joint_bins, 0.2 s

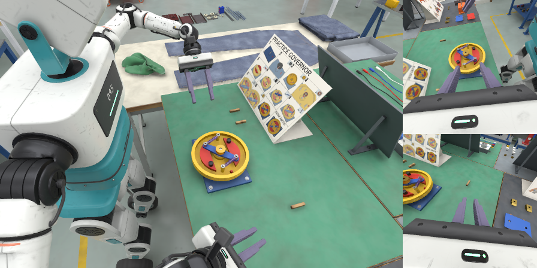R joints -4 58 11 124 -110 59 -6, 499 -301 157, 69 40 -60, 50 -86 0, 21. L joints 58 85 -61 121 -52 54 -57, 395 195 187, 17 -77 -62, -98 -22 -1, 60. Torso joints 394. Base. Camera 359 -446 735, 3 65 -76, 100 -5 0

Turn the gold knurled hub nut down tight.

done
